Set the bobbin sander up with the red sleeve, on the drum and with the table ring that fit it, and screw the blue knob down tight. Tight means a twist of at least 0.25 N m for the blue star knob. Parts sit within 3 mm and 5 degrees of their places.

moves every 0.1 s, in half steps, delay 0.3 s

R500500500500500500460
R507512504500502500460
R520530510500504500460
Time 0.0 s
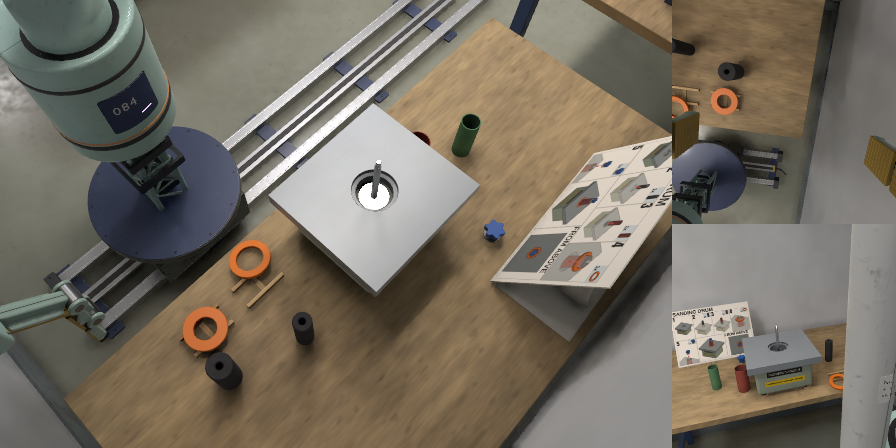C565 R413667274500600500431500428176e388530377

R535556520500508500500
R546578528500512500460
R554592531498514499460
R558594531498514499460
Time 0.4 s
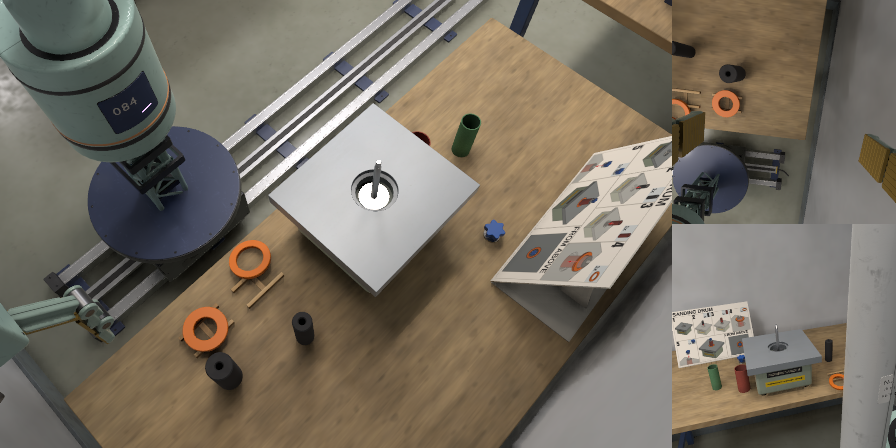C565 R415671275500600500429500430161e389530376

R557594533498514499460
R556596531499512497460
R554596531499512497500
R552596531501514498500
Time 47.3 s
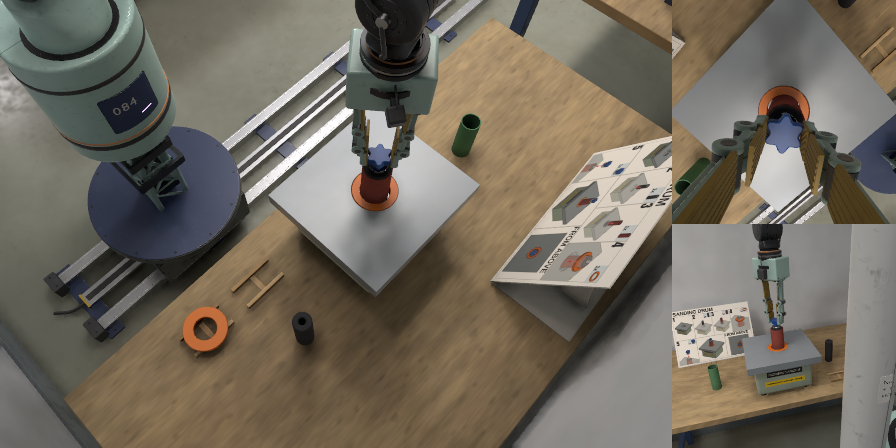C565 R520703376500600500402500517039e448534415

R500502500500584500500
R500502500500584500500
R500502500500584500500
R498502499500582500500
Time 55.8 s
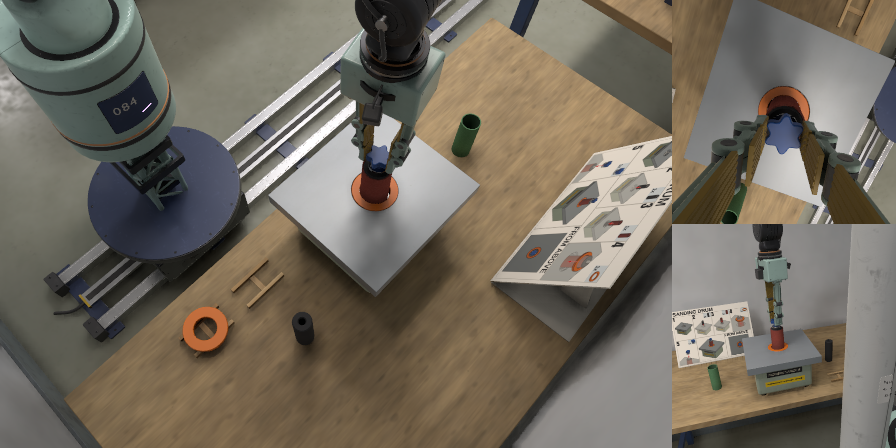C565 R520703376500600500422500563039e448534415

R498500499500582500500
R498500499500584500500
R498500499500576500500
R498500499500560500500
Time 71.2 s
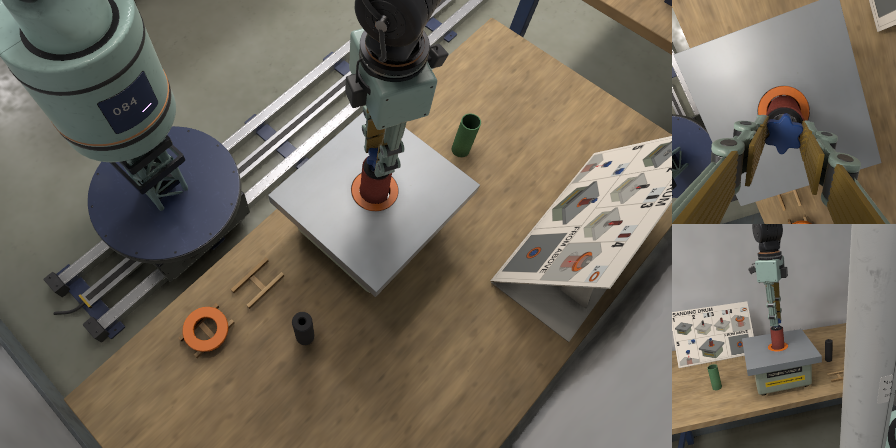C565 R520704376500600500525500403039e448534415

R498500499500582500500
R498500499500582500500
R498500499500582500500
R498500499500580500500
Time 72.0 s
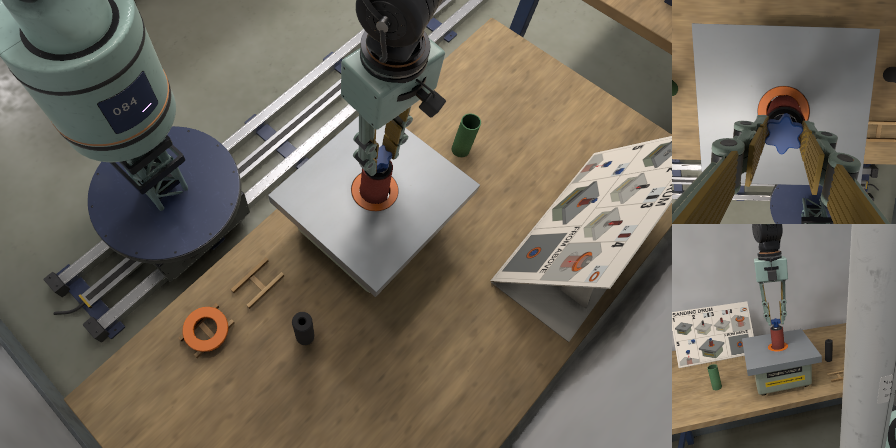C565 R520704376500600500414500448039e449534415

R498500499500580500500
R498500499498582499500
R498500499498582499500
R498500499498582499500
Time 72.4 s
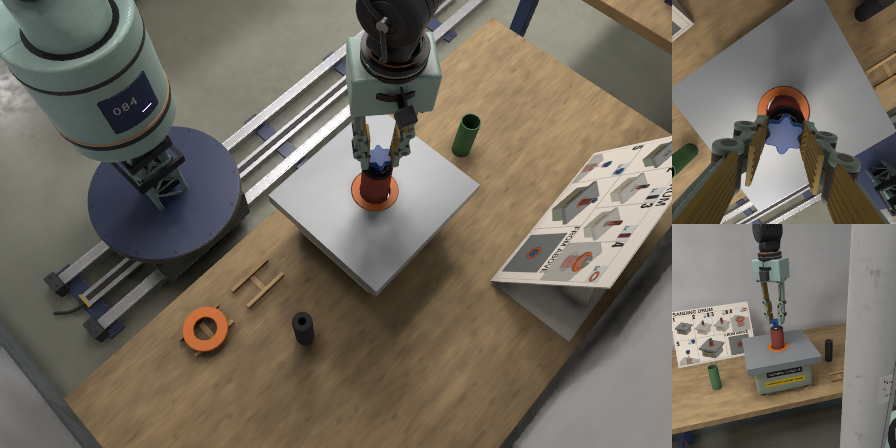C565 R520704376500600500400500499039e449534415

R498500499500582500500
R498500499498580499500
R498500499498580499500
R498500499498582499500
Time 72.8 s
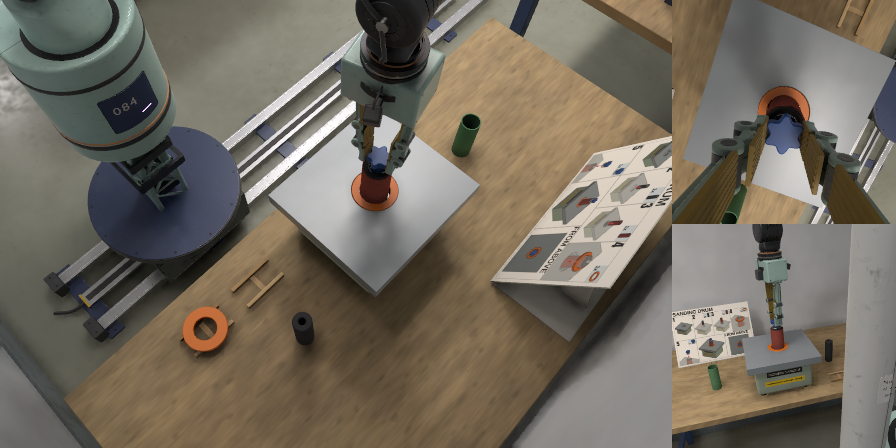C565 R520704376500600500418500557039e449534415

R498500499498582499500
R498500499498580499500
R498500499498580499500
R498500499498570499500
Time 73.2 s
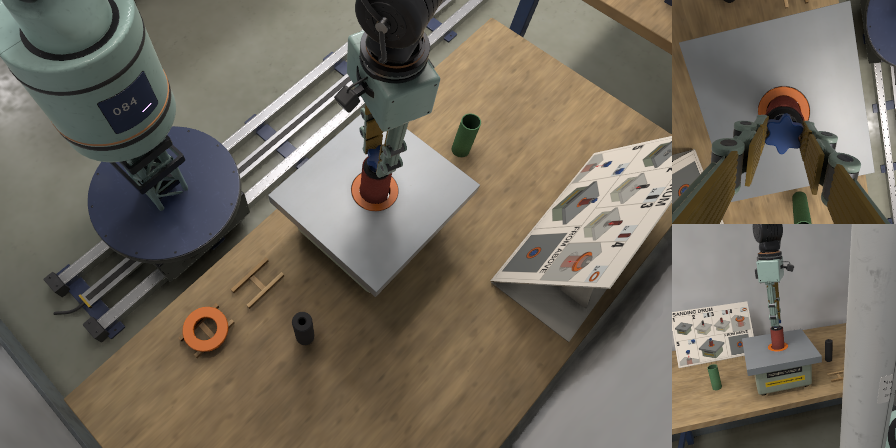C565 R520704376500600500464500593039e448534415

R498500499498556499516
R498500499498532499500
R498500499498512499500
hold
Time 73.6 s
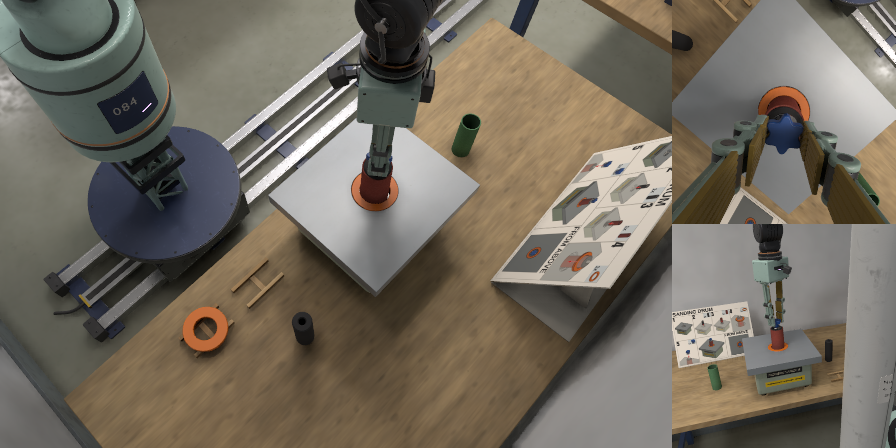C565 R520704376500600500518500598039e448534415

R502500501500498500500
R500500500500484500500
R500500500500464500500
R500500500500444500500
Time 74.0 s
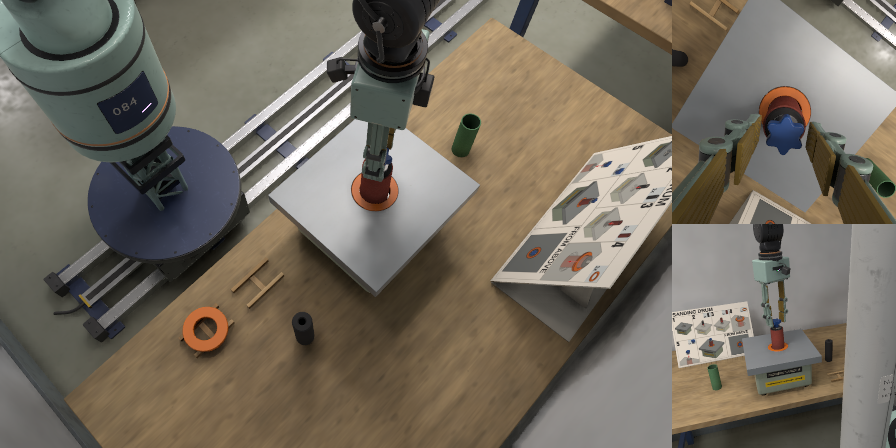C565 R520704376500600500528500596056e448534415

R500500500500428500500
R500500500500420500500
R500500500500418500500
R500502500500418500500
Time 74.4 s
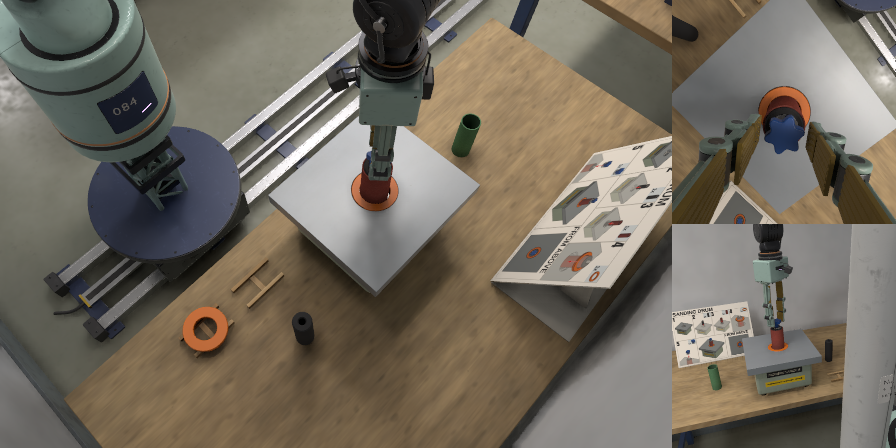C565 R520704376500600500497500600056e448534415

R500500500499418502500
R500498500500420500500
R502500501500420500500
R500500500500420500500
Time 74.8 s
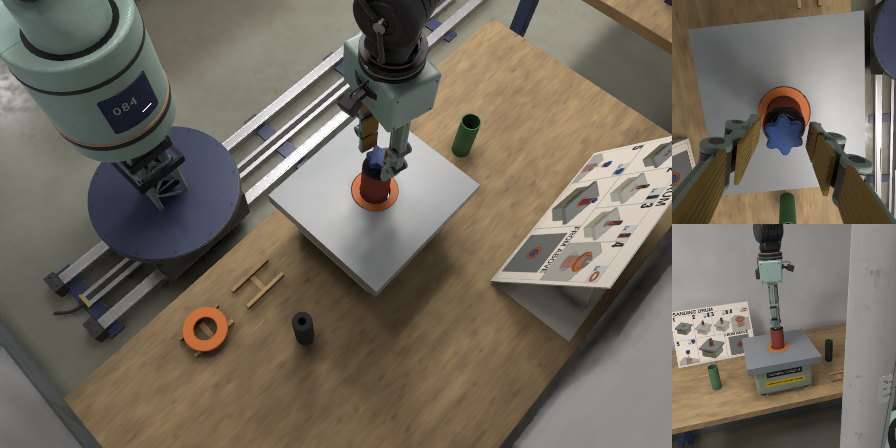C565 R520704376500600500440500580056e448534415

R500500500500420500500
R498500499500420500500
R500500500500418500500
R500500500500418500500
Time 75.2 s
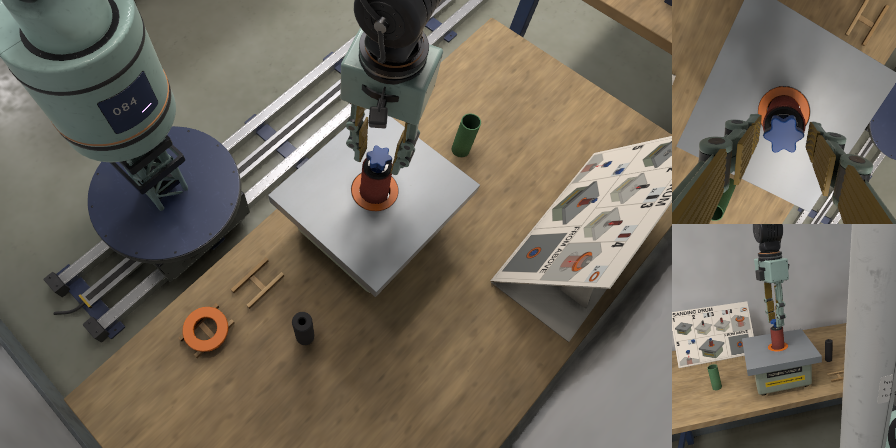C565 R520704376500600500405500532056e448534415

R500500500500420500500
R500500500500420500500
R500500500500418500500
R500500500500418500500
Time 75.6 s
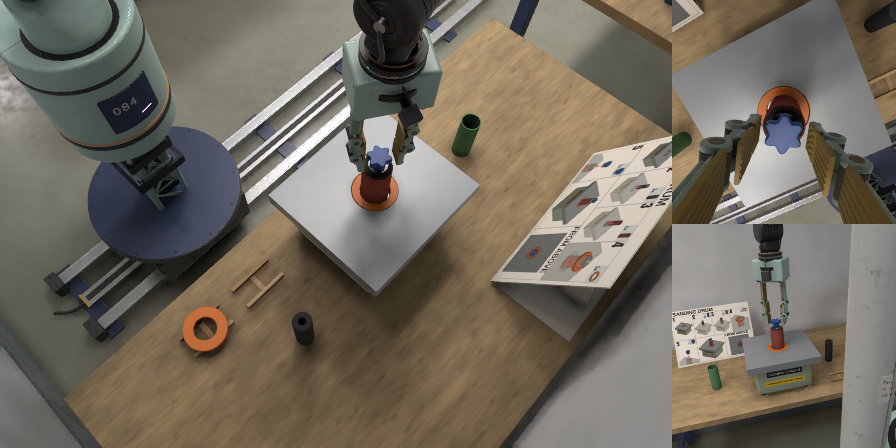C565 R520704376500600500404500472056e448534415

R500500500500420500500
R500500500498420499500
R500500500498420499500
R500500500500418500500
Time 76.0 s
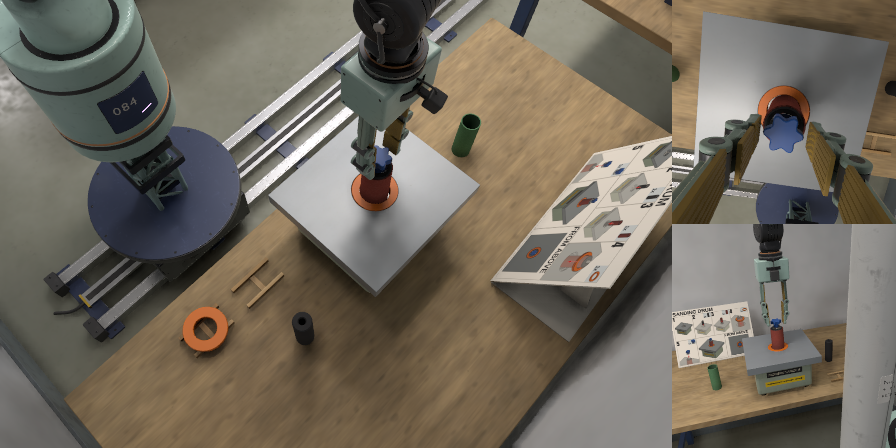C565 R520704376500600500443500418056e448534415

R500500500499418502500
R500500500499420502500
R500500500500420500500
R501502498500420500500
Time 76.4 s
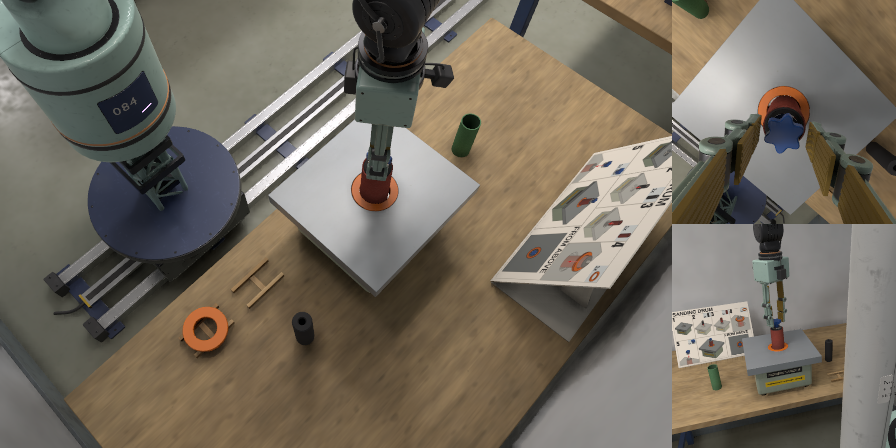C565 R520704376500600500493500400056e448534415

R500500500500426500500
R499498502500440500500
R500500500500462500475
R500500500500484500500
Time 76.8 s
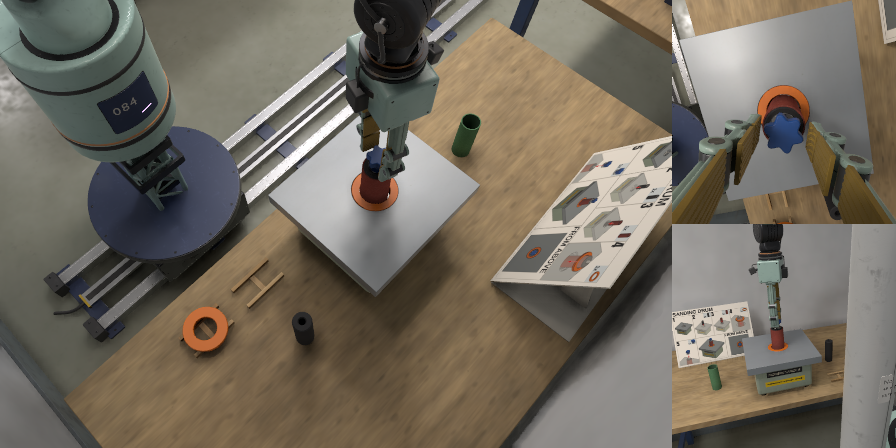C565 R520704376500600500556500417056e448534415

hold
R500500500
hold
R500500500500500500500
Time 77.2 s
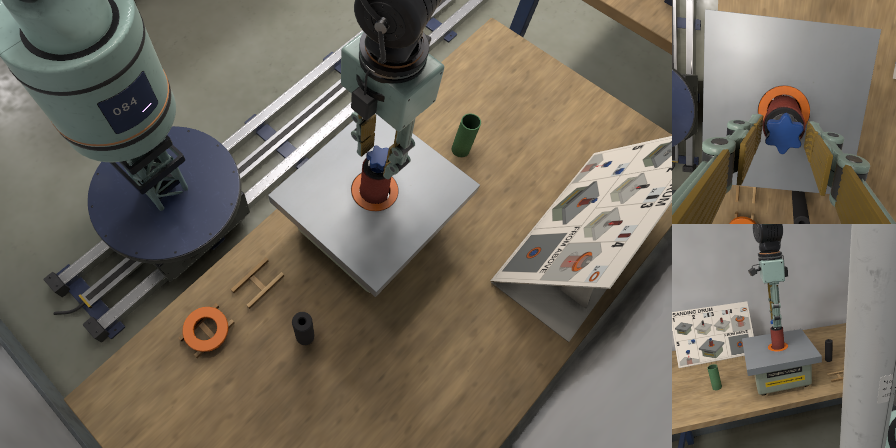C565 R520704376500600500570500428045e448534415

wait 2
R500500500500520500500
R500500500500542500500
R500500500500562500500
R500500500500574500500
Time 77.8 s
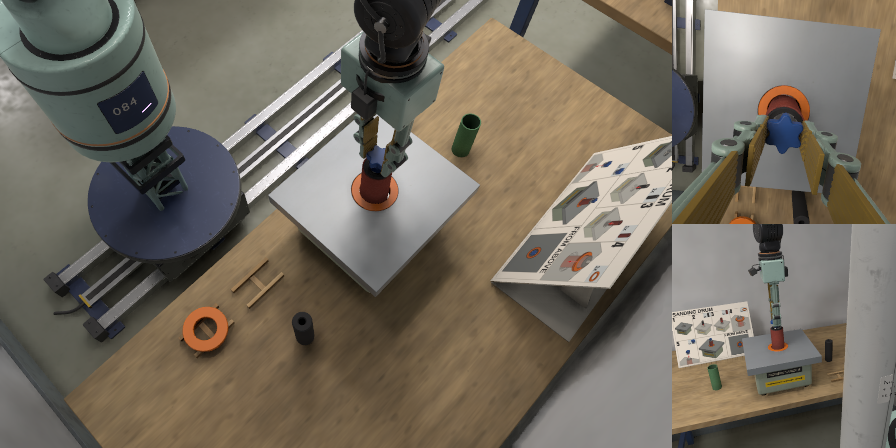C565 R520704376500600500570500428039e448534415

R500500500500582500500
R500500500500584500500
R500500500500584500500
R500500500500582500500
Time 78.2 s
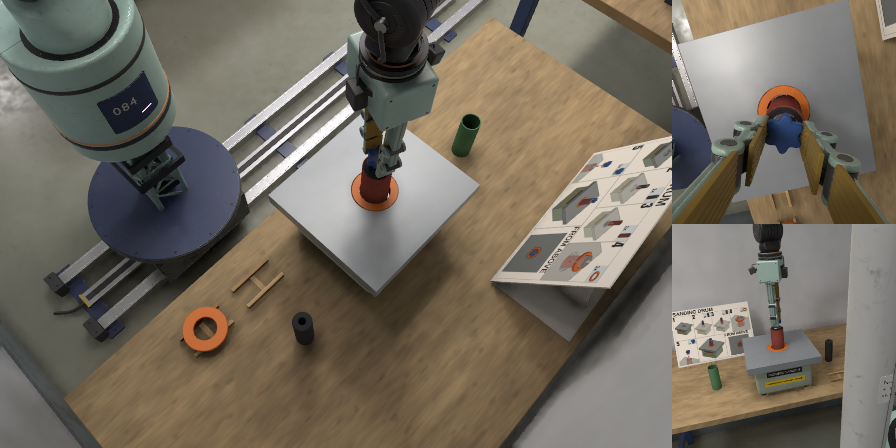C565 R520704376500600500534500406039e448534415

R500500500500582500500
R500500500500584500500
R500500500500584500500
R500500500500582500500
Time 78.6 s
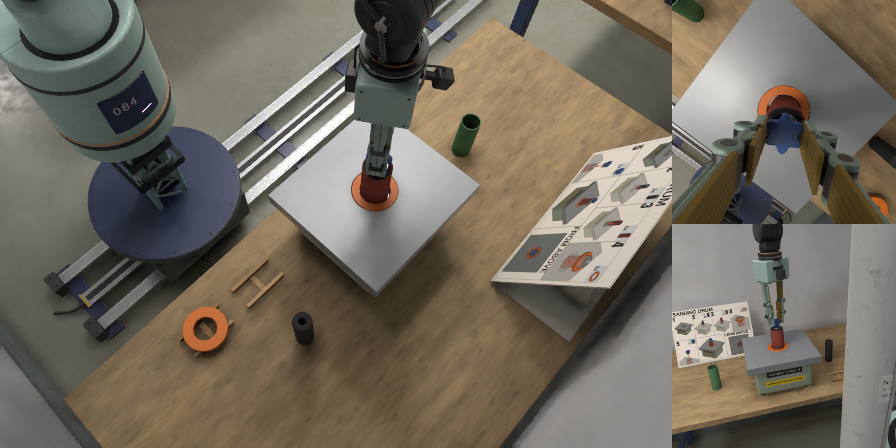C565 R520704376500600500473500404039e448534415

R501500498500582500500
R499500497500582500500
R499500497500582500500
R498500499500584500500
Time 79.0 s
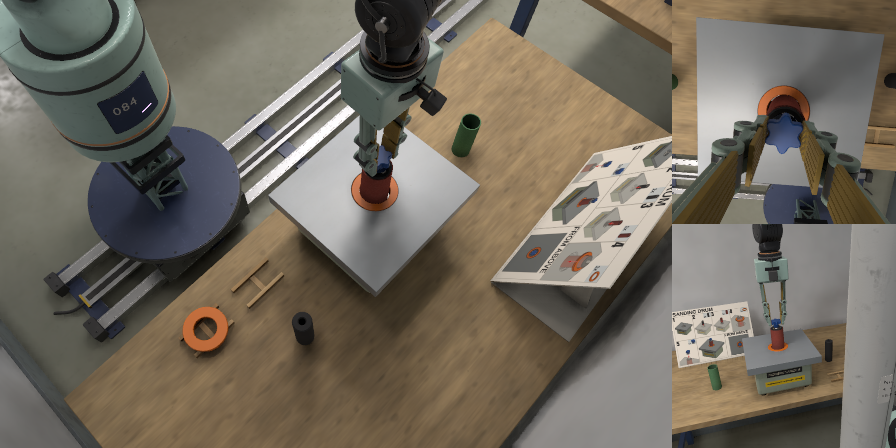C565 R520704376500600500422500438039e449534415

R498500499500584500500
R498500499500584500500
R498500499500584500500
R498500499500582500500
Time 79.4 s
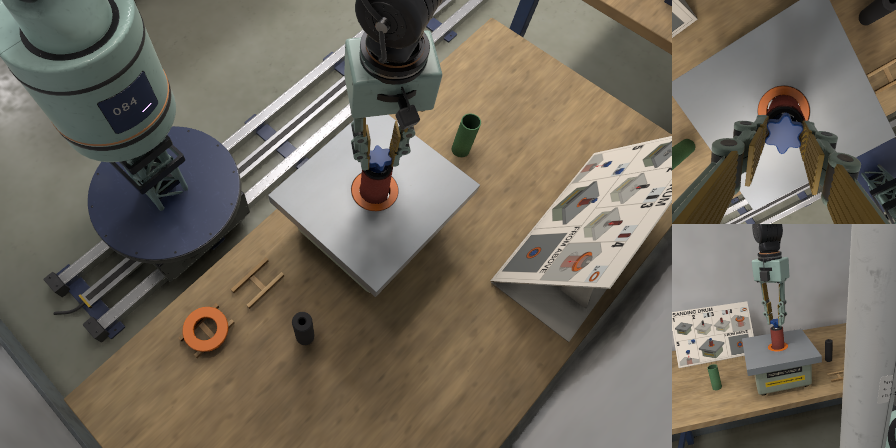C565 R520704376500600500400500495039e449534415

R498500499500582500500
R498500499500584500500
R498500499500582500500
R498500499500574500500
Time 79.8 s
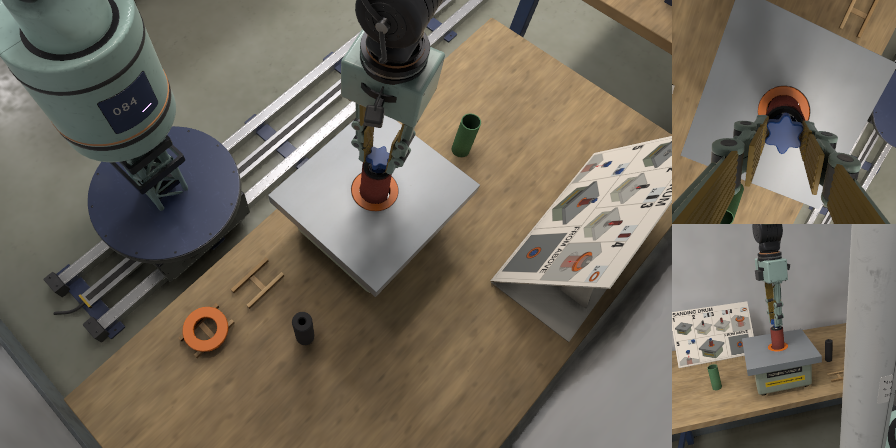C565 R520704376500600500416500554039e449535415

R498500499500564500500
R498500499500552500500
R498500499500540500500
R498500499500532500500
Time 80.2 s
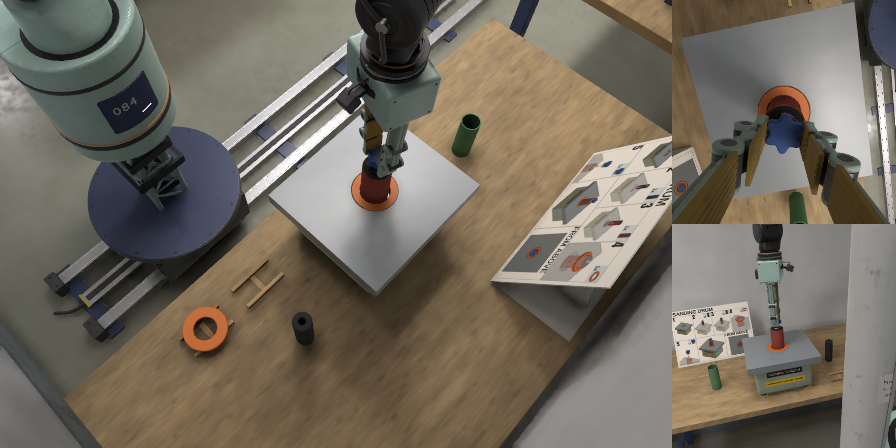C565 R520704376500600500466500594039e449535415

R498500499500526500500
R498500499500522500500
R498500499500518500500
hold
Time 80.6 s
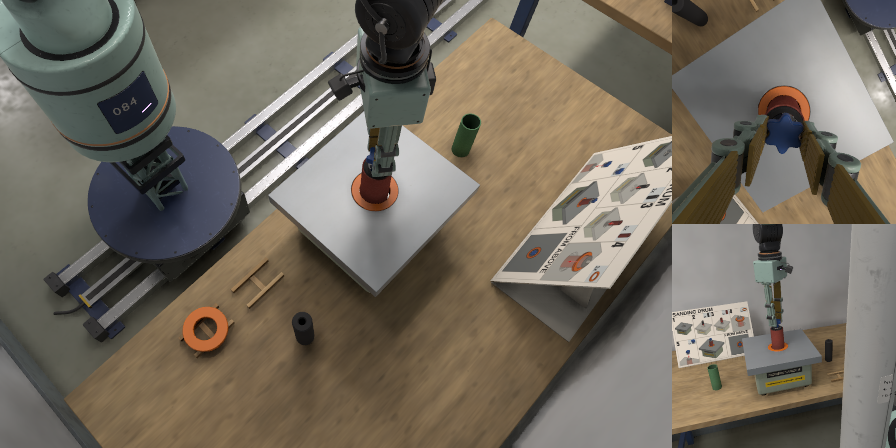C565 R520704376500600500491500600039e449535415

hold
hold
R497500501500512500500
R497500501500522500500
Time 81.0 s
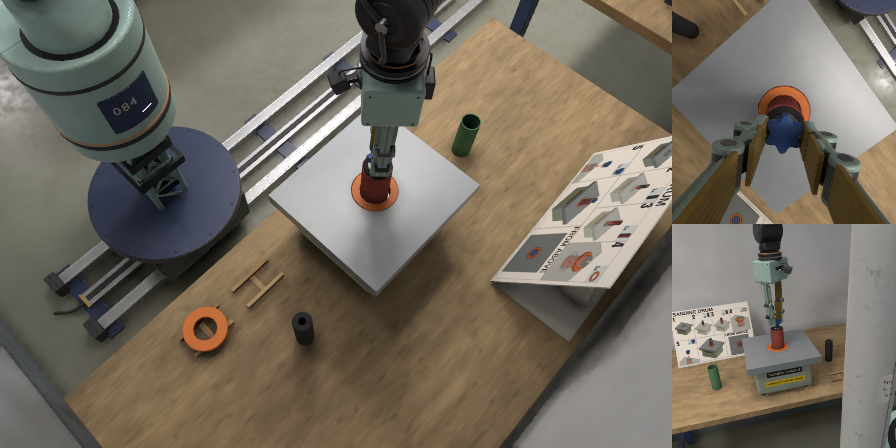C565 R520704376500600500502500600039e449535415

R497500501500522500500
R498500499500518500500
R498500499500514500500
hold
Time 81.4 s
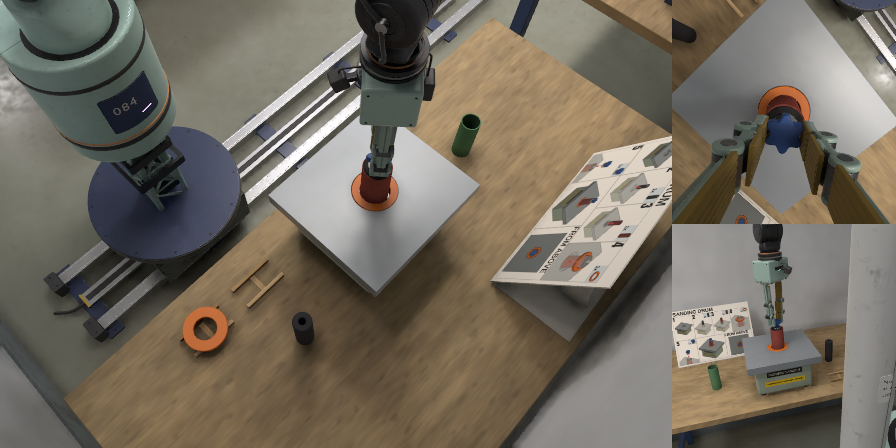C565 R520704376500600500508500600039e449535415

hold
R497500501500506500531
hold
hold
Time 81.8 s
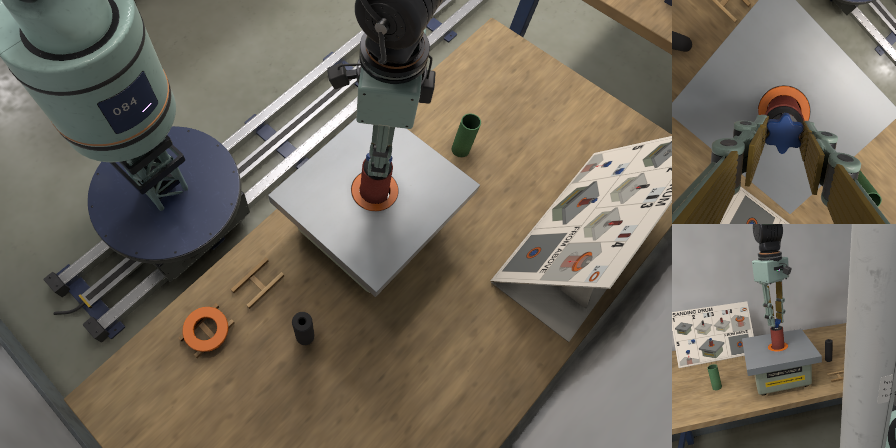C565 R520704376500600500514500599039e449535415

hold
hold
hold
R500498500
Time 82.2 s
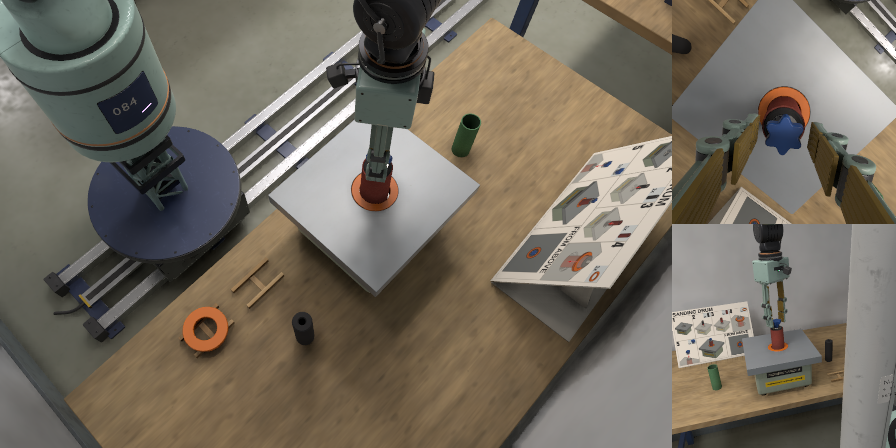C565 R520704376500600500516500599067e448534415

R500484500
R500464500
R500438500
R500420500
R500408500
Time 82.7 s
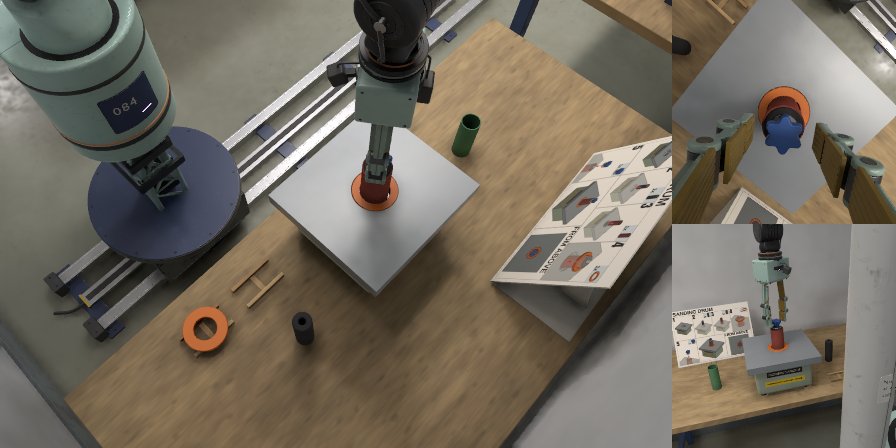C565 R520703376500600500517500599071e448534415

R500412500
R500434500
R500458500
R501480498
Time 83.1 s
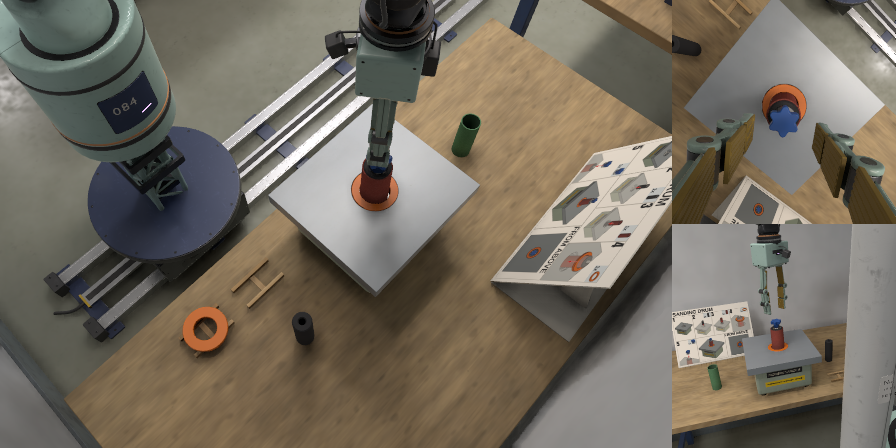C565 R520687376501600500517500599071e439528420

hold
R500502500
hold
hold
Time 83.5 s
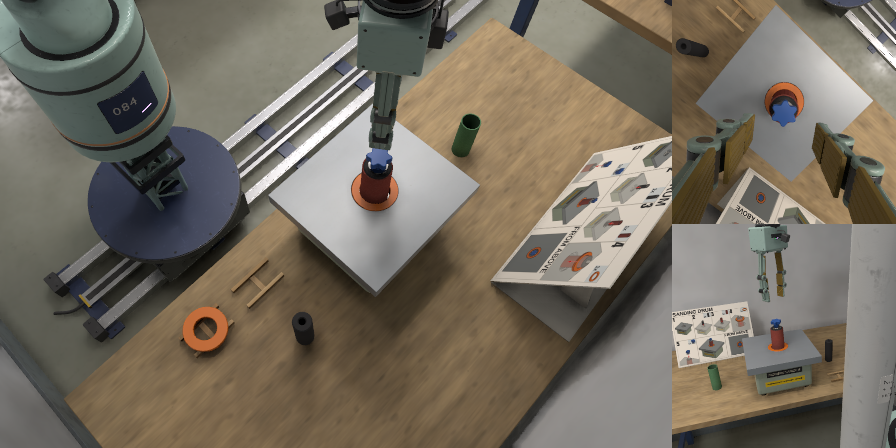C565 R520677376500600500517500599071e435525422

hold
hold
hold
hold
